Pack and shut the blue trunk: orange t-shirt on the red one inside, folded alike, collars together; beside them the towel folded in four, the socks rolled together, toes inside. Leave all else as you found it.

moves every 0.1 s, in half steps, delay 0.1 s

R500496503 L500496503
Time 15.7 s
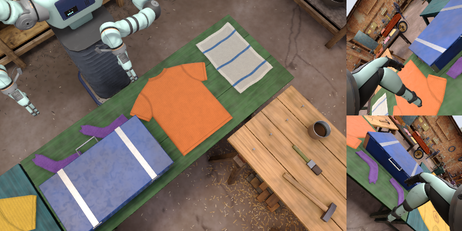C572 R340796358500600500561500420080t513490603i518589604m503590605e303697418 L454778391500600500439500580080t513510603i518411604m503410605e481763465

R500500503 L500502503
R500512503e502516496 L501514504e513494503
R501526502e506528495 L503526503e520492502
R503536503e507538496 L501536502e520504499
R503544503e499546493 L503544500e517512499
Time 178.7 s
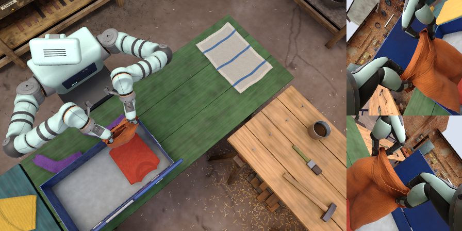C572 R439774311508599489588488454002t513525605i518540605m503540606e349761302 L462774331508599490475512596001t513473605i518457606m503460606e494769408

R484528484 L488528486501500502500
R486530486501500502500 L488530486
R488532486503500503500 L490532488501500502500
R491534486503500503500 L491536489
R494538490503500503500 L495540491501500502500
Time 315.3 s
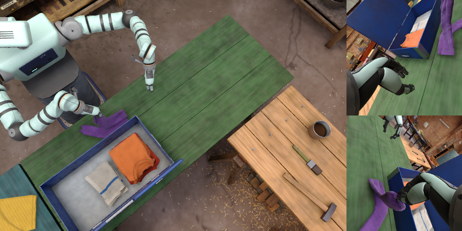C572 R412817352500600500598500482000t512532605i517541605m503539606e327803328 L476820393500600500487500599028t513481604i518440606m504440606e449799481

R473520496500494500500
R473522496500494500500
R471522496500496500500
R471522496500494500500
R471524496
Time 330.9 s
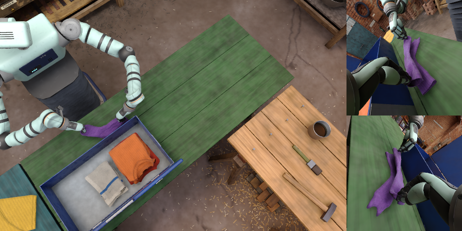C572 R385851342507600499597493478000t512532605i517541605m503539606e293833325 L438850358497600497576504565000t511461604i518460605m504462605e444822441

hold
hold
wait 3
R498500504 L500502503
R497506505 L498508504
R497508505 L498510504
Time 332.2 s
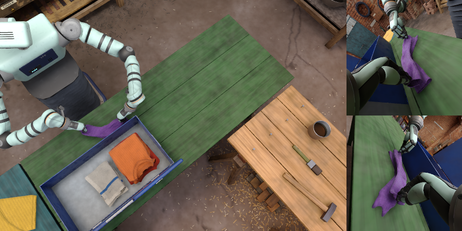C572 R385856344507600498598493479000t512532605i517541605m503539606e292836326 L438855359497600496575505566000t511461604i518460605m504462605e443825443

R495512509 L496514508498498501500
R495512509500498500500 L496512508
R493510511 L495512509
R495508509 L495512509500498500500
R494508508 L495510509
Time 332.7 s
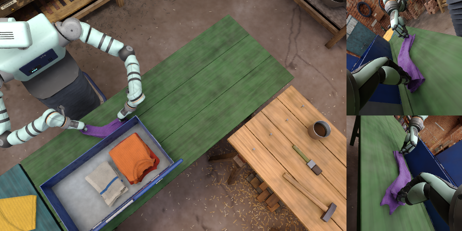C572 R384860347507600498598493481000t512532605i517541605m503539606e291838328 L437860361496600496574506567000t511461604i518460605m504462605e442828446

R495506507500498500500 L495506507498500501500
L495502504
R497498503
hold
hold
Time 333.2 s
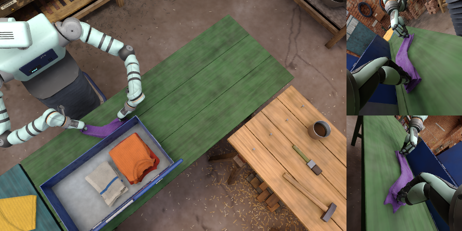C572 R383861348507600498598493482000t512532605i517541605m503539606e290839328 L437862362495600495574507567000t511461604i518460605m504462605e442829448

R496496501500500497500t503523490i499486493
R491494502500500494500t502513495i500495498m500501499
R488492502499500493500t501492500i501515502m500515501
R488492502498500491500t500478500i500524501m500529501
R488492502497500490500t500474500i500528499m500527500
R490494503498500491500m500516499
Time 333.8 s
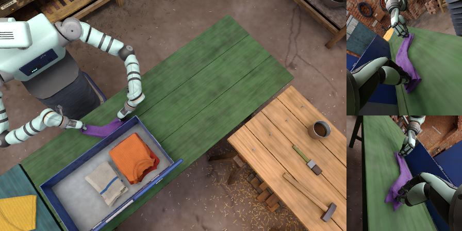C572 R381860348512599498598488482012t513527605i518551607m503551606e286841329 L437862362495600495574507567000t511461604i518460605m504462605e442829448

R493494504498500491500t500491500i500510499m500509499
R491494502498500488500t500497500
R491492502498498488500
R493494504498498488500
R494494502498500488500
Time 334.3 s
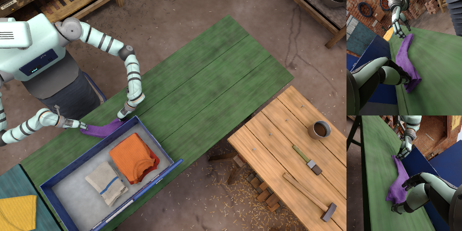C572 R380859348522598496596478483051t512507605i518571605m503571606e280843331 L437862362495600495574507567000t511461604i518460605m504462605e442829448

R496494501498500491500t500501500
R496494501498498491500
R497494503498498491500
R497496503498500491500
R497496503499500493500
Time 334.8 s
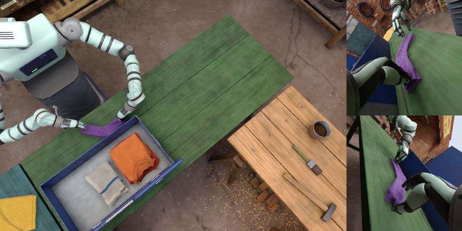C572 R379858348531595494594469484050t512508605i518571605m503571606e276845333 L437862362495600495574507567000t511461604i518460605m504462605e442829448

hold
hold
hold
R501500502500500503500t500504500i500495500m500495500
R503504500501500507500
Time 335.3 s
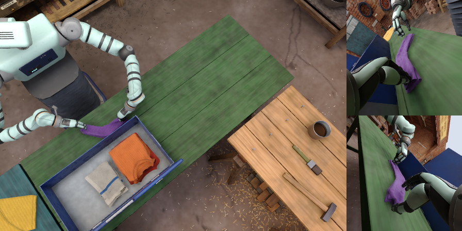C572 R379858348533594494593466484050t512508605i518571605m503571606e275846333 L437862362495600495574507567000t511461604i518460605m504462605e442829448

R504506502502500509500i500495500m500495500
R506506500503500510500t500504500i500495500m500495500
R506508500502500512500t500504500
R507508502502500512500m500498499
R506508500502500512500t501510498i500493499m500496499
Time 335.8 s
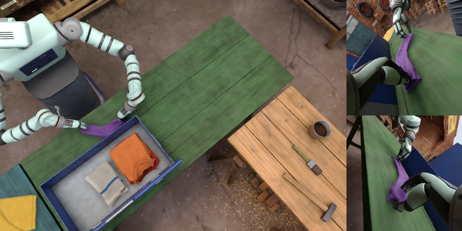C572 R380861348524597496596476484036t512514605i518563605m503563606e279845332 L437862362495600495574507567000t511461604i518460605m504462605e442829448

R506506500502500512500t500501500i500500499m500500499
R507508502502500512500i500501500m500501500
R507506502502500512500
R506506500501500510500t500498500
R503504500501500507500
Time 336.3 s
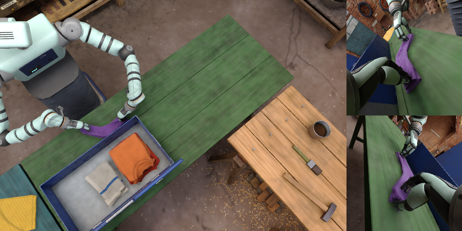C572 R382864348513599498598487483034t513516605i518563605m503563605e285843330 L437862362495600495574507567000t511461604i518460605m504462605e442829448

R500500500501500504500
hold
hold
R500498503t500505500i500495500m500496500
hold
R500498500t500505500i500495500m500496500
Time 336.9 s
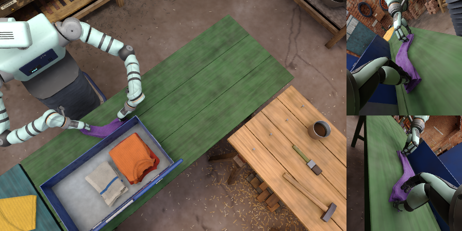C572 R383865348510599498598489483034t513516604i518562605m503563605e287842330 L437862362495600495574507567000t511461604i518460605m504462605e442829448

Rt500505500i500495500m500496500
R500498500499500498500i500495500m500496500
Rt500504500i500495500m500496500
R498498501500500497500t500504500i500494500m500496500
Rt500504500i500494500m500496500
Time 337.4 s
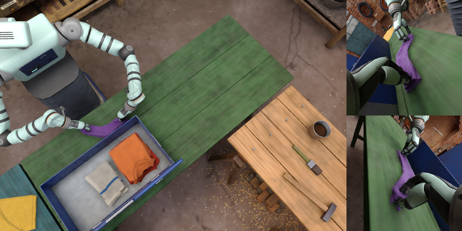C572 R383865348511599498598489483020t513523605i518555606m503556605e287842330 L437862362495600495574507567000t511461604i518460605m504462605e442829448

Rt500505500i500494500m500496500
R501498502499500498500t500505500i500493500m500495500
Rt500505500i500493499m500495500
Rt500505500i500492499m500495500
Rt500505500i500493499m500495500
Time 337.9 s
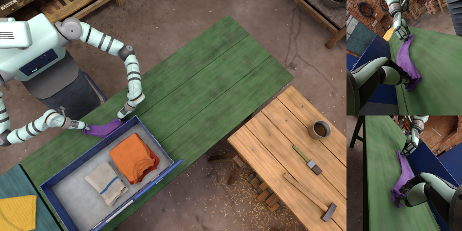C572 R384865348513599498598487483007t513529605i518547606m503550605e287843330 L437862362495600495574507567000t511461604i518460605m504462605e442829448

R498498501500500497500t500506500i500493499m500495500
Rt500507499m500495500
Rt500505499i499497499m500494500
Rt500503498i499498499m500493499
R500500500t500503499m500495499
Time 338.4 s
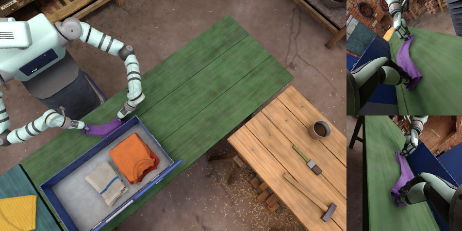C572 R384864348514599498598486484001t513530606i519544606m503545607e287843331 L437862362495600495574507567000t511461604i518460605m504462605e442829448

Rt501513496i499493497m501496497
Rt502522492i498488495m501494496
Rt503528489i498484493m501492495
hold
Rt503526489
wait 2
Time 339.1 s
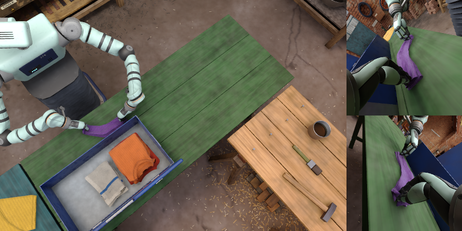C572 R384865348514599498598486484000t513532605i518544606m503544606e287843331 L437862362495600495574507567000t511461604i518460605m504462605e442829448

R498494501501500507500
R500490500502500514500
R502486499503500519500e532480491
R500484500504500520500
R501482502504500523500
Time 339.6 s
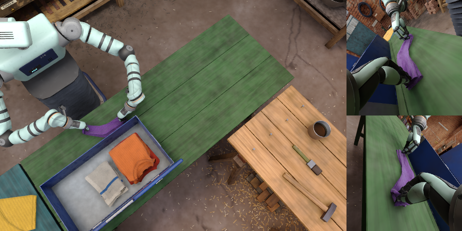C572 R384863348503600499599497483000t513532605i518544606m503544606e291840329 L437862362495600495574507567000t511461604i518460605m504462605e442829448

R501484502505502525500
R503484500505500525500
R503486500503500526500
R503486500505500527500
R506486500505500527500
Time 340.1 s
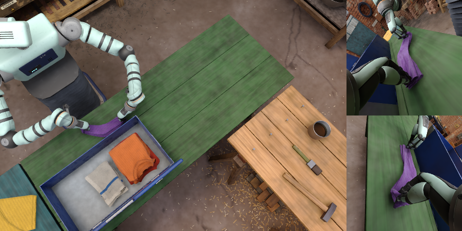C572 R384860348479598504596522483000t513532605i518544606m503543606e302830325 L437862362495600495574507567000t511461604i518460605m504462605e442829448

R507486499503500526500
R506488500505500525500
R506490500504500523500
R507492499502500522500
R506494500503500519500
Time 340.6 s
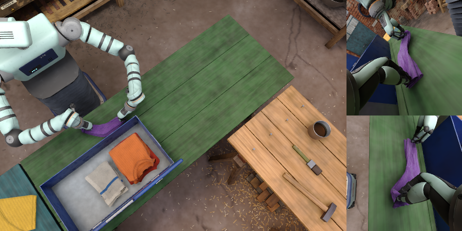C572 R386857348456589507588545485000t513532605i518544606m503543605e314820325 L437862362495600495574507567000t511461604i518460605m504462605e442829448

R503494500502500514500
R500496500501500507500
hold
hold
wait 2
R497498500499500496500 Lt504482492i498511495m501505497
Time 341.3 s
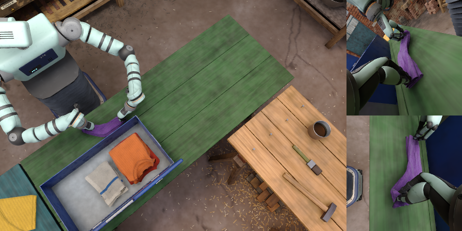C572 R386857348448585509584553486000t513532605i518544606m503543605e319816326 L437862362495600495574507567000t511461604i518460605m504462605e442829448

R496500501498500488500 Lt502496497i499500499m500494500
R493500501498500486500 Lt501513500i501486501m499487500
R493502501497500484500 Lt500518500i500485500m499482500
R491504502497500481500 Lt501520500i500487500m499482501
R491502502496500480500 L498496501t500512500m500490500
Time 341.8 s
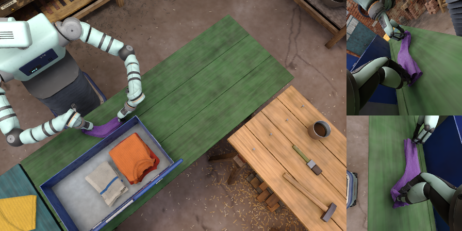C572 R386858348457590507589544485000t513532605i518544606m503543605e315820325 L437862362495600495574507567005t512468604i518450606m504452605e442829448

R493504501496500480500 L498494501t500505500m500496500
R493504501498500478500 L498490501
R493506504498500478500e467540507 L500488503t500499500
R493506504496500480500 L500488503502500499500t500499500
R493506501496500480500 L500488503
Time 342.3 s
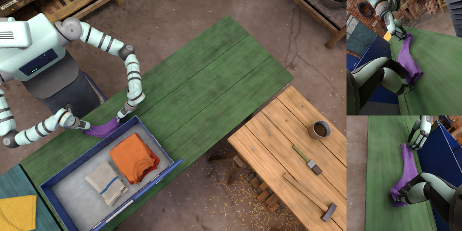C572 R385860348476597504596525484000t513532605i518544606m503543605e305828325 L437861362495600495574507567025t513480604i518442606m503442605e442829448

R493506501496500480500 L498486501
R494508502497500481500 L498486501
R494506502497500481500 L500488503502500499500
R494506502497500484500 L500488503
R496504501498500488500 L498490501
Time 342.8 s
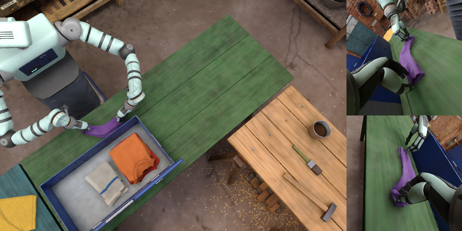C572 R384862348494600501598506483000t513532605i518544606m503543605e296836327 L437858363496600496574506567024t513479604i518442606m503442605e443827448

R497500500499500493500 L498494501
hold
R498498501
hold
Rm501493496 L498496501500498500500
R498496501t501514494i499494497m500502499 L498490507500496500500
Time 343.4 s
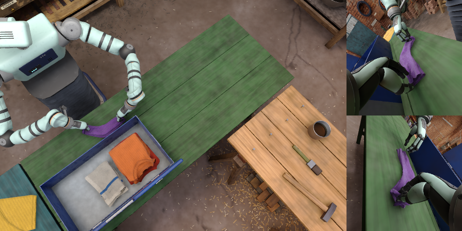C572 R384863348500600500599500483000t513532605i518544606m503543605e293839328 L438857363496600496574505567024t513479604i518442606m503442605e443826448

R498494501t500490500i500515501m500514501 L496484511502492499500
R498492501t500474499i500526500m499529500 L496480511502490499500
R498492501t500469500i500530499m500527500 L496478514500490500500
R498490501t500477499i500521498 L494478515500488500500
R498490501t500490499i500509499m500508499 L493480516502486499500
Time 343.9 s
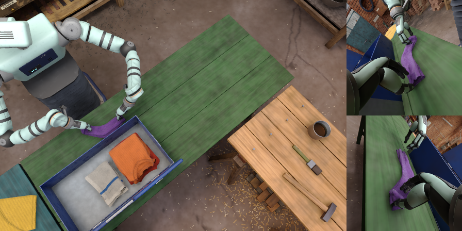C572 R384862348500600500599500483040t513514605i518566607m503567606e294838328 L437854365497600497569505572024t513479604i518442606m503442605e445825452

R498490501 L490484516502486499500
R498490501 L489486517502486499500
R498492501 L486488517502486499500
R498492501 L484490518502484499500e501504520
R498490501 L484492518502484499500
